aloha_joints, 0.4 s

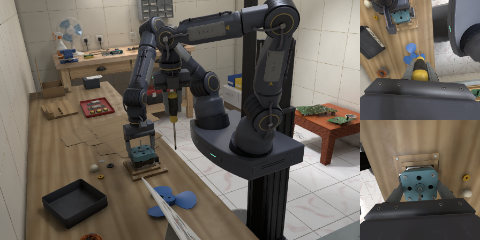R joints -16 42 8 104 -33 48 137, 434 -58 76, 0 0 -100, 100 0 0, 84. L joints -15 9 14 100 -20 82 -71, 367 131 302, 0 0 -100, -97 25 0, 29. Torso joints 499. Base. Camera 727 977 640, -38 -84 -38, -90 43 -5
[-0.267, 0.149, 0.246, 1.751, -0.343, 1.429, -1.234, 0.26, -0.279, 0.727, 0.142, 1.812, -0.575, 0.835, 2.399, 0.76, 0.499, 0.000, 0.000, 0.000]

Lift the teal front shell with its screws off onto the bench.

[-0.267, 0.149, 0.246, 1.751, -0.343, 1.429, -1.234, 0.00, -0.282, 0.711, 0.147, 1.807, -0.565, 0.855, 2.393, 0.67, 0.500, 0.000, 0.000, 0.000]
